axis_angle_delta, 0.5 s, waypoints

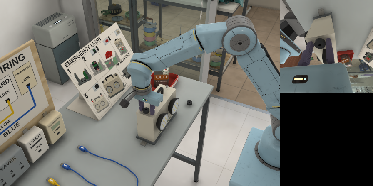R 555 192 165, 0 1 -100, 100 0 0, 36. Camera 115 893 928, 42 -65 -64, -86 -51 -4

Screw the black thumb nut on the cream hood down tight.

position: 0.1 0.1 0.1; rotation: -0.09 -0.30 0.95 0.1
